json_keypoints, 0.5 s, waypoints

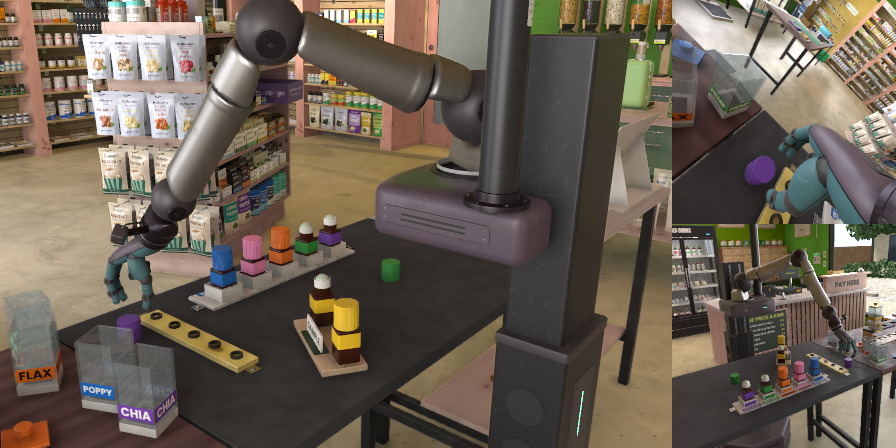R 569 341 78, 0 -1 -100, 98 17 -1, 55, tips 15 12 124, 24 81 125, 6 82 125, -10 40 66, -22 39 59. Base. Camera -442 946 582, 62 -73 -30, -76 -65 0
{"arm": {"points": [569.0, 342.8, 197.9, 531.9, 334.7, 78.1, 605.4, 347.7, 77.7], "thumb": [14.8, 11.8, 124.1], "index": [24.0, 81.3, 125.4], "middle": [6.3, 81.7, 125.4], "ring": [-9.8, 40.1, 65.8], "little": [-21.6, 39.3, 59.1]}, "base": [0.0, 0.0, 0.000]}

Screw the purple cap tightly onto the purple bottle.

{"arm": {"points": [569.5, 353.6, 186.6, 534.4, 340.7, 66.6, 604.5, 365.7, 66.5], "thumb": [14.2, 11.3, 124.3], "index": [24.0, 81.1, 125.4], "middle": [6.3, 81.5, 125.4], "ring": [-9.8, 40.0, 65.1], "little": [-21.4, 39.3, 59.2]}, "base": [-0.2, 0.0, 0.000]}
